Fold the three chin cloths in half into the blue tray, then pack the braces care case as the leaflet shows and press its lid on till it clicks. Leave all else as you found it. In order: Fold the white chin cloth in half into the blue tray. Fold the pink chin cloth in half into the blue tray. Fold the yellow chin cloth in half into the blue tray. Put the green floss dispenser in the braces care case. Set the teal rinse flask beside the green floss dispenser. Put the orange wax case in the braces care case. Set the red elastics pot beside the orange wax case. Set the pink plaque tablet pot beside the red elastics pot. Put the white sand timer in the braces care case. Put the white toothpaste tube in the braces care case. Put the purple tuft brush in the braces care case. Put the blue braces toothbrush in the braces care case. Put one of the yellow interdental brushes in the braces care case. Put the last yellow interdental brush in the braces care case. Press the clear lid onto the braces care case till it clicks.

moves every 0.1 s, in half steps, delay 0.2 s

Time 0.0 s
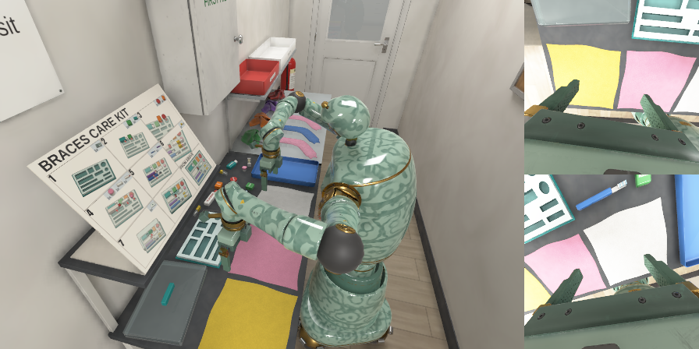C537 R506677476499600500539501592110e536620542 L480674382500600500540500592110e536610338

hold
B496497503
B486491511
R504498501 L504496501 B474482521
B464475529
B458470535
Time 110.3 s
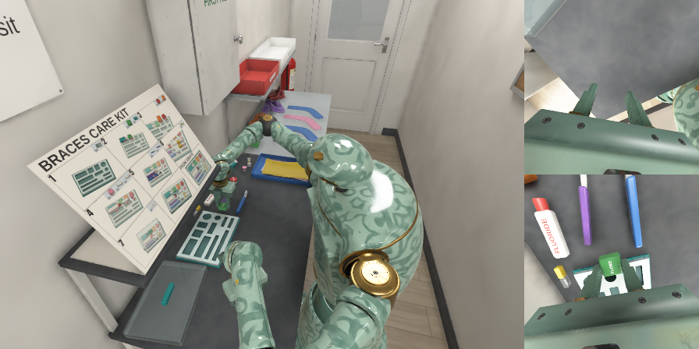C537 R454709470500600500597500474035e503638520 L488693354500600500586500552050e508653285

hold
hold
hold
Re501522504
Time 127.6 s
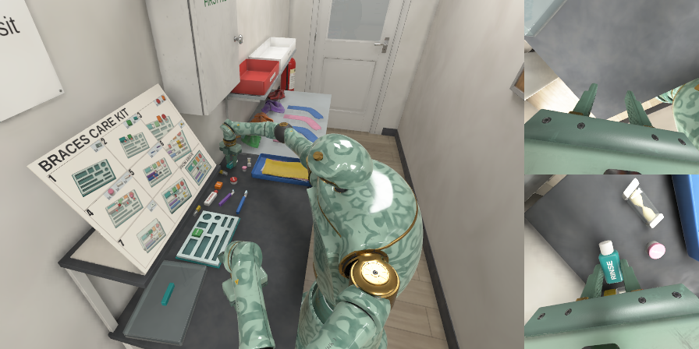C537 R458714561500600500586500449031e526652535 L488693354500600500586499552050e508653285

R508486451500494498500
R507496437500492500500
R505498429500492500500
R505498421498494500500
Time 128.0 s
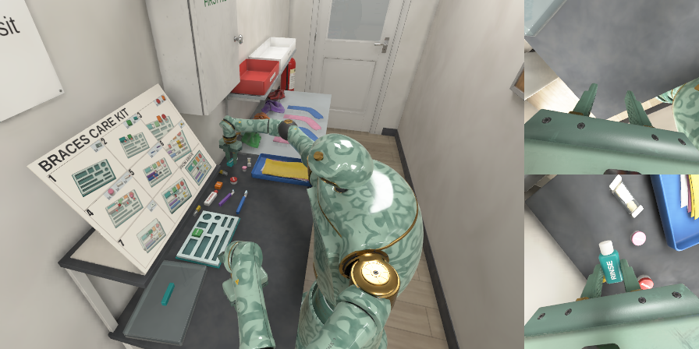C537 R459708552500600501588500453031e531650536 L488693354500600500586499552050e508653285

R504498415498494500500
R503498411500494498500
R500498408500494498500
R498498408498492500500
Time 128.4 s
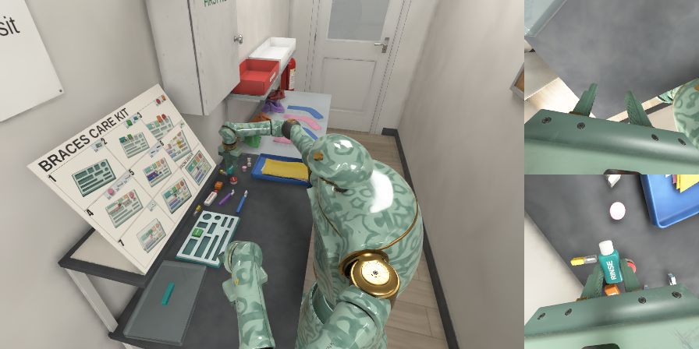C537 R460708535500600501590501457031e532650537 L488693354500600500586499552050e508653285

R499500410498492500500
R498500415498494500500
R496500417498494498500e471498490
R494500419500492498500
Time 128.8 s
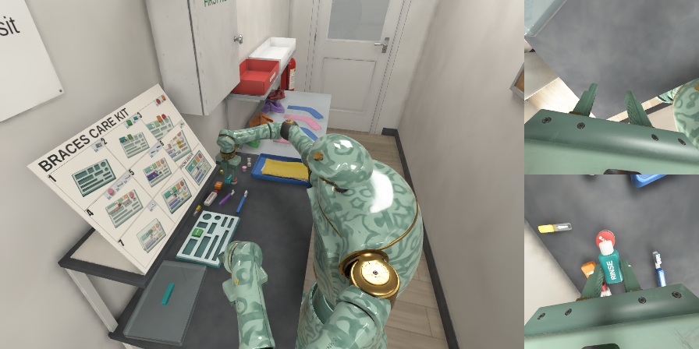C537 R459708515500600501593500462031e528651535 L488693354500600500586500552050e508653285

R495502421500492500500
R495504421498494500500
R493506422498494500500
R493508422498492500500
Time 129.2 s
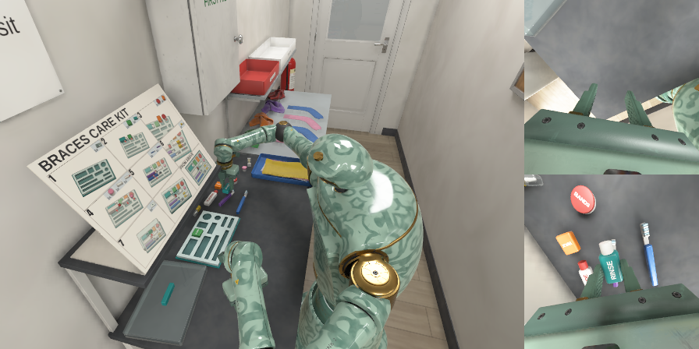C537 R458708497500600500594500467031e520652532 L488693354500600500586499552050e508653285

R493508422500492500500
R492506428500494500500
R492506436498494500500
R493506450
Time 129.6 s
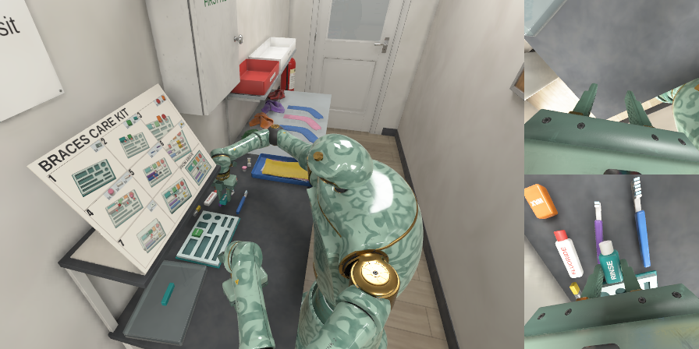C537 R456710480500600500596500472031e510654526 L488693354500600500586500552050e508653285

R494504464498496502500
R498502482
hold
hold
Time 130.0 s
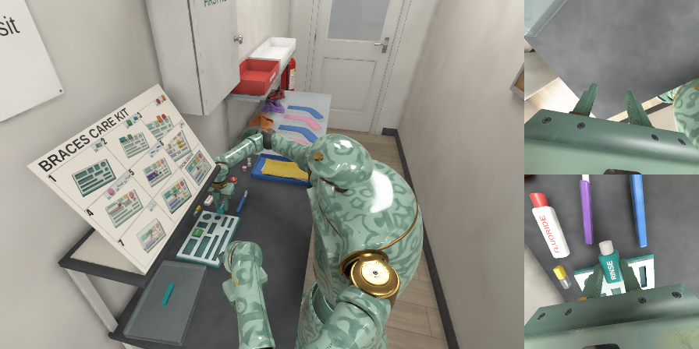C537 R454712471499600499597500475031e505655523 L488693354500600500586500552050e508653285

hold
R497498488
R494498475
R491498461
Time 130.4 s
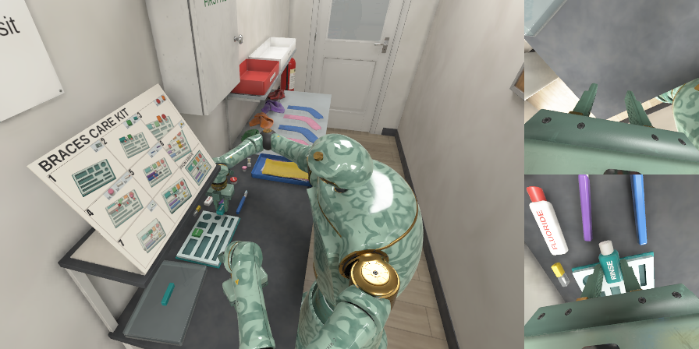C537 R454712469499600499597500475031e505655522 L488693354500600500586500552050e508653285

R489498451
R486498446
R483500440
R482500438500500500500
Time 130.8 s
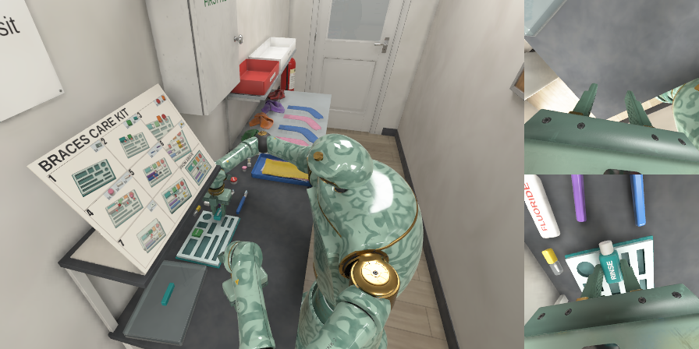C537 R451712459500600499597500475031e498656516 L488693354500600500586500552050e508653285

R483498440
R483498442
R483498442
R484498444
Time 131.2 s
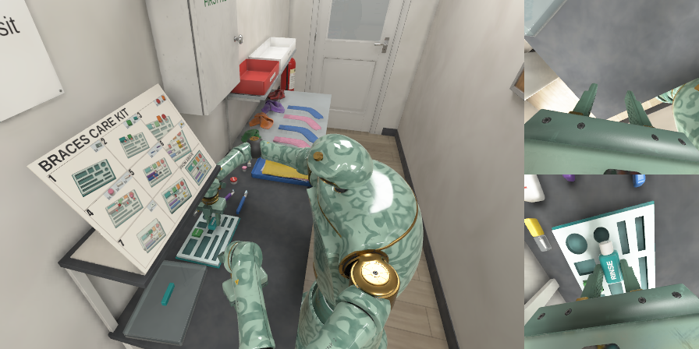C537 R447712446500600499597500475031e490657506 L488693354500600500586500552050e508653285

R482500447500502500500
R478500447
R474500448
R463500455
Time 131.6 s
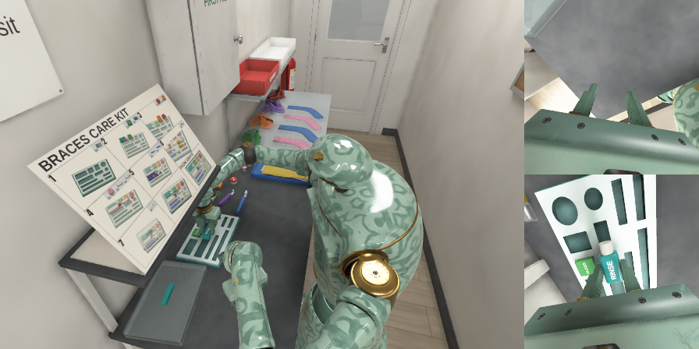C537 R443712434501600499597499474031e483657495 L488693354500600500586500552050e508653285

R454500459
R451498466
R455498473
R466500483
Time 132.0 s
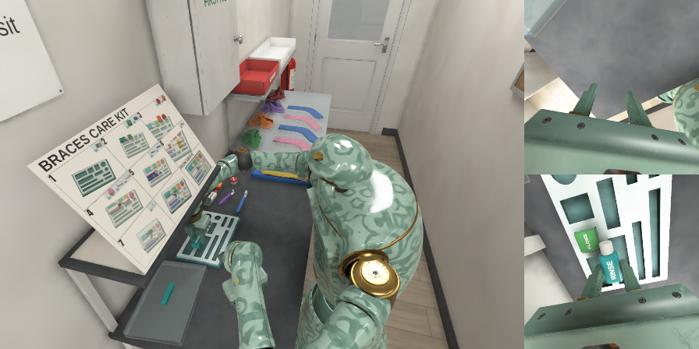C537 R434712425501600500597499474031e479656482 L488693354500600500586500552050e508653285

R475500491
R487500497
hold
hold
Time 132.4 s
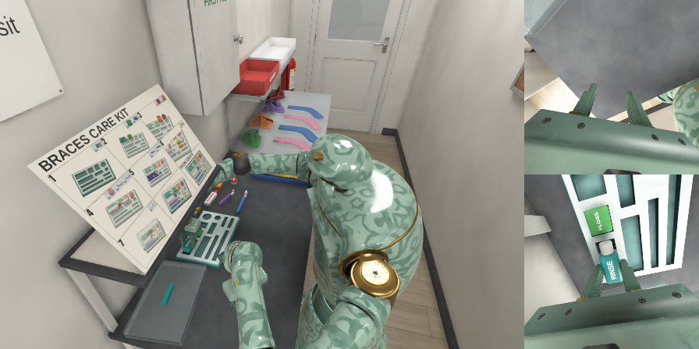C537 R428713423501600499597499474031e477656476 L488693354500600500586500552050e508653285

hold
R500500500500500502500
R500506500500498502500
R502508502
R502506502
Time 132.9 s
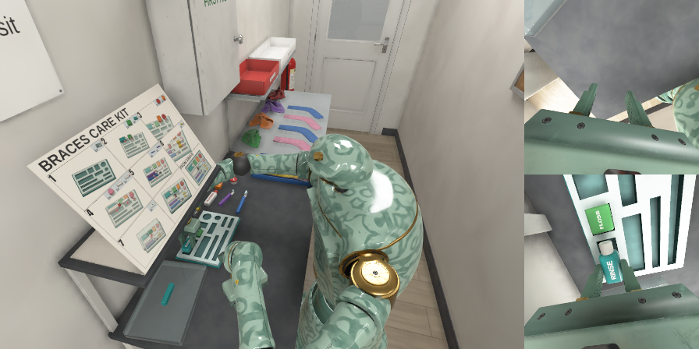C537 R428713423500600499597500475031e477656476 L488693354500600500586499552050e508653285

R500504502
R500504500
R502504500
R502498500
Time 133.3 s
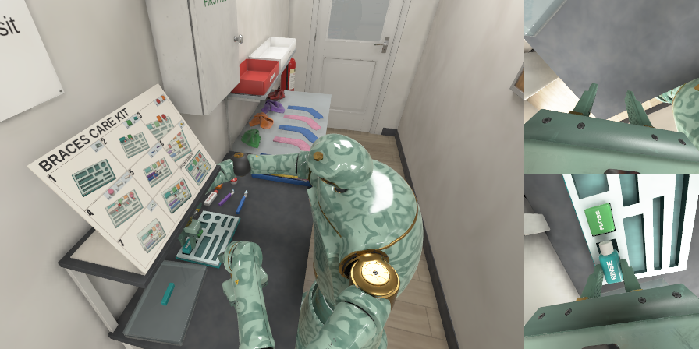C537 R428715423500600500597500475031e477657476 L488693354500600500586499552050e508653285

hold
hold
hold
hold
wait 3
